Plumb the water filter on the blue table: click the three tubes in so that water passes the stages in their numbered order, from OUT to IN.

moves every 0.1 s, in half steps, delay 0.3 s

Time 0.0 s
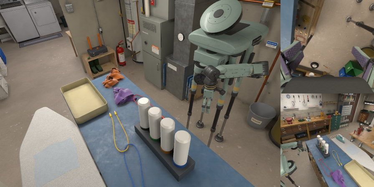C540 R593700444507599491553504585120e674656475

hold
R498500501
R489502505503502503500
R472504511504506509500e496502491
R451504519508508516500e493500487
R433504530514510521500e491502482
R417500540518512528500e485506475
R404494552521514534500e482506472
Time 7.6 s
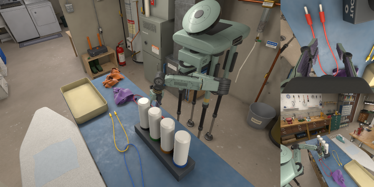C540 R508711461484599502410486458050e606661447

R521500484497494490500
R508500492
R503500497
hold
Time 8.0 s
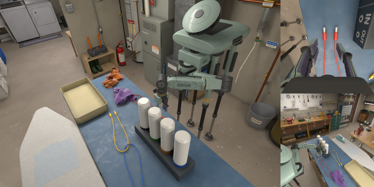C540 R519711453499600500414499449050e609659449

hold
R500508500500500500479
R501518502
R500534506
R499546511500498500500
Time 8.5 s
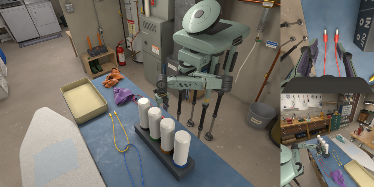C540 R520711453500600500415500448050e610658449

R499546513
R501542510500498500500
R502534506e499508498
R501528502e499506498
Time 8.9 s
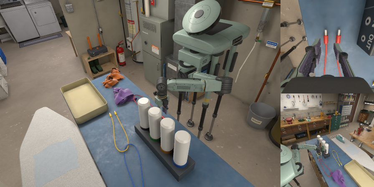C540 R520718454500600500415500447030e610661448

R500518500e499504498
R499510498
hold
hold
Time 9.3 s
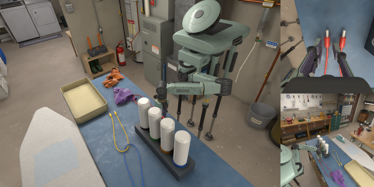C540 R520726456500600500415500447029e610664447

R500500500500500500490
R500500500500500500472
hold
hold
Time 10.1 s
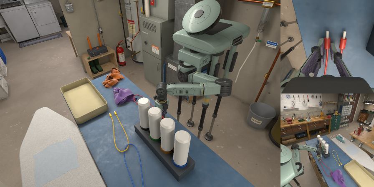C540 R520727455500600500415500447013e610664447

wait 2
R500496500
R500486500
R501476502
R500468500
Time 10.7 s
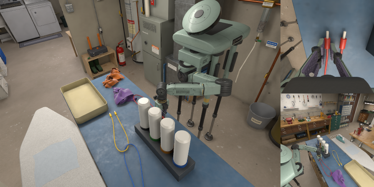C540 R520727455500600500415500447013e610664447

R500468500
R500480500
R500494500
hold
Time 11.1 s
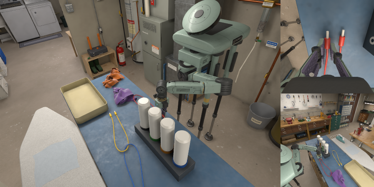C540 R520723455500600500415500447013e610662448

R500500500
hold
R502494499500496500500
R504488501499492502500
R506480500498484507500
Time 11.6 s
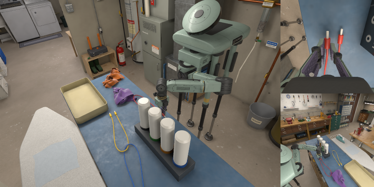C540 R520720456500600500415500447013e610661448

R510470497494478510500
R516460492490472511500
R525452483489468513500
R532448465485468514500e551506530
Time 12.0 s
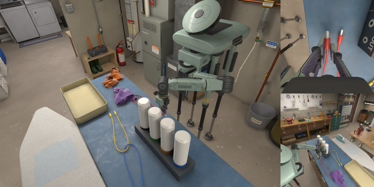C540 R521717455497600498421496439013e612660449

R540450446478474512500e548514527
R544460431476488502500
R546468422478502493500
R541478421482516486500
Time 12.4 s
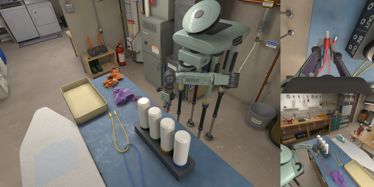C540 R527706450488598486438482424013e622658456

R541482419486526479500e506496507
R538488426491534475500e499494502
R536492433495538474500e495498497
R533494438499542473500
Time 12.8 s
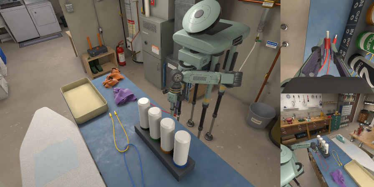C540 R536699433493596472432474431013e629660460

R534496441503544472500e490496494
R533498446503544472500e492486500
R534498448506544474500e492488500
R535500452507546478500e495500497
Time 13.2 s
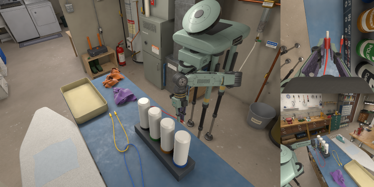C540 R545697418502596471412488455013e628660460

R538504455507546480500e501508498
R544512455507546480500e506512498
R547520457507544480500e510516499
R547538450508534483500e509524496
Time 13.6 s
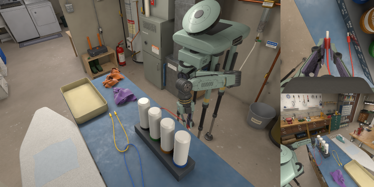C540 R552697407510596473401507488013e626658459

R540552446510526489500e504530491
R518550442515530496500e488534478
R496538439521536501500e471532468
R485530444522542505500e464528466
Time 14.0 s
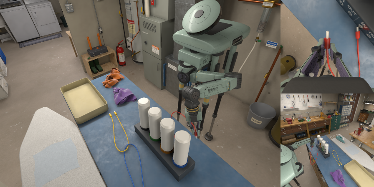C540 R563704396515596476403520517013e628662459

R485526452520546505500
R489522459518546506500
R491524465514544507500
R495524472510538506500
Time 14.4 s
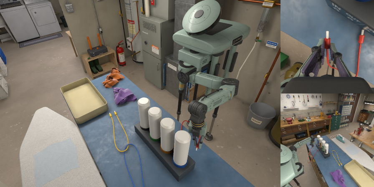C540 R562712384509599488413513547013e623669452

R499524480507534504500
R503524487505528503500
R504522493505520503500
R505514495502512501500
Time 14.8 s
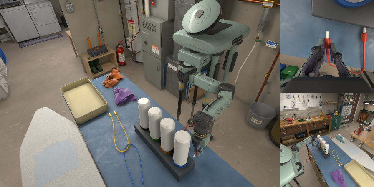C540 R561717377502600497431503573013e616675447

R503510497500508500500
R502506499500504500500
hold
hold
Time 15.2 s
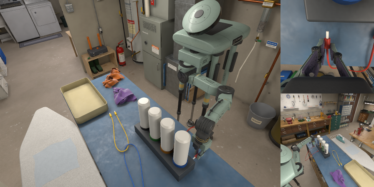C540 R562721375500600500442500582013e615678446

hold
hold
hold
R493498496e494492500
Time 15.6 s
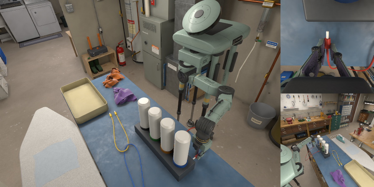C540 R562722375500600500443500582013e615679446

R488498493
R483498492
R485500491
R487500491
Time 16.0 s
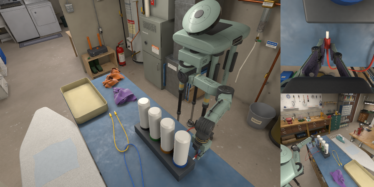C540 R561722374500600500443500582013e614678446

R490500492
R490500492
R490500492
R488500493
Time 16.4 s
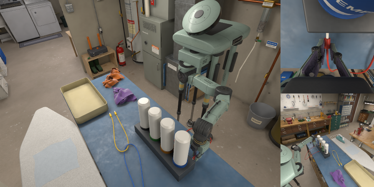C540 R558722372500600500443500582013e611678444

R488500493
R485500491
R485500489
R485500491
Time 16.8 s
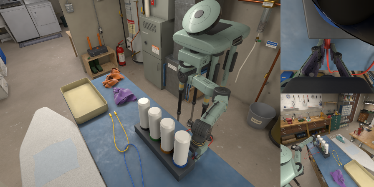C540 R556722371501600500443500582013e608678443

R485500489
R485500491497500503500
R491500496
R498500501
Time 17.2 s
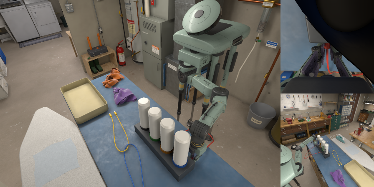C540 R555722370501600501443500582013e605678442

R501500502
R503498503
R503498505
hold
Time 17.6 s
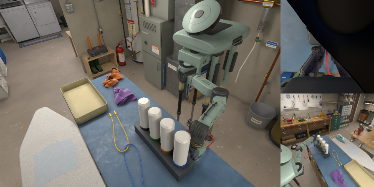C540 R554722369500600499443501582013e605678442

hold
R500498500500500500500
hold
hold
hold
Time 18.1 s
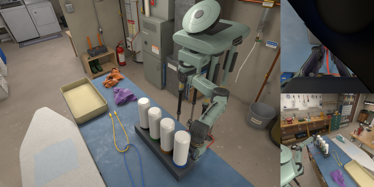C540 R554722369500600499443501582013e606678442

R502498501500500500515
hold
hold
R500500500
hold
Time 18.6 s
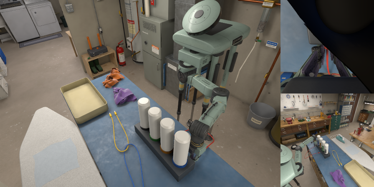C540 R554722369500600499443501582013e606678442

hold
R502498501
R508490506502500499500
R515478511
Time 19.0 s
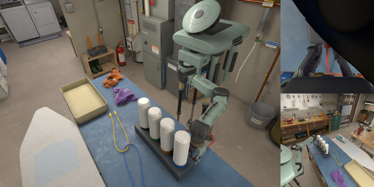C540 R554722369500600499443501582028e606678442

R521462515
R522450527496502501522
R517442549486504502500e562472533
R511440567476508502500e583472549
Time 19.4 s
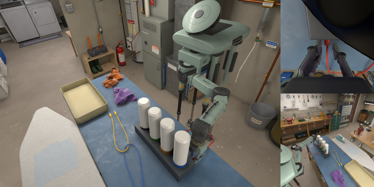C540 R556719371500600500443500582028e607677443

R507448581464512503500e597482563
R499462589461514502500e592492567
R486472603475518500500e566492553
R466486608496522499500e532494529
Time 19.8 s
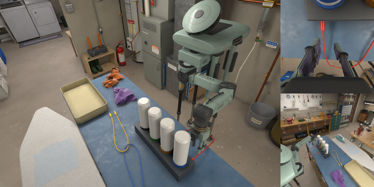C540 R560707381499599489445509583040e620672450

R446508601510522497500e500498500
R431526582520520497500e471502475
R424536549531516494500e440500452
R427540521539514492500e422484448
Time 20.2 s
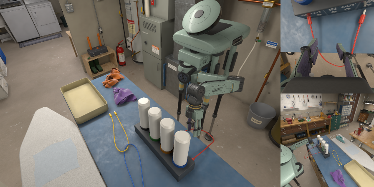C540 R556701402496595470456525586050e635670461

R439540504531510492500e427478459
R454532498519506495500e447494471
R470522497
R483516498502502499500
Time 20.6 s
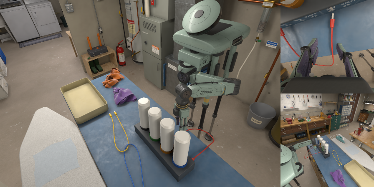C540 R541708414498600491469508595050e624668453

hold
R498502499
hold
hold
